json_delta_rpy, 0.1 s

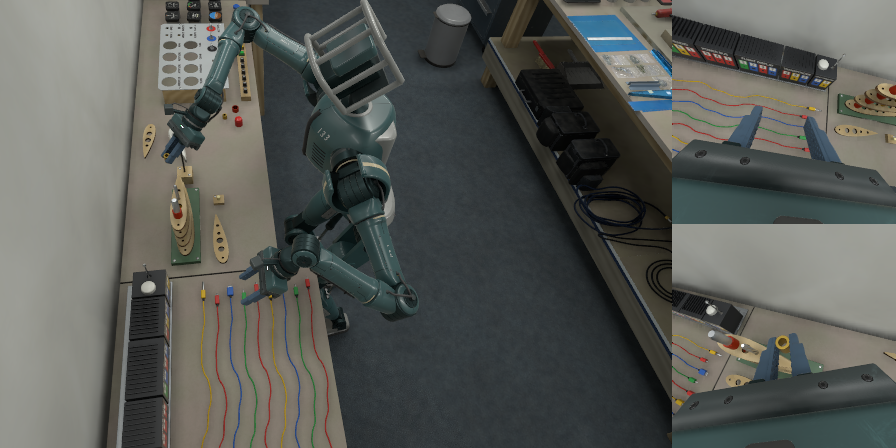R 561 -26 267, 63 36 -68, 50 -86 0, 16. L 362 440 281, 67 0 -74, 0 -100 1, 59. Base. Camera 346 1002 1357, -18 -55 -81, -98 16 11

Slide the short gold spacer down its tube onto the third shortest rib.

{"right": {"position": {"x": -5.3, "y": 21.1, "z": -3.0}, "grip": 0.08}}
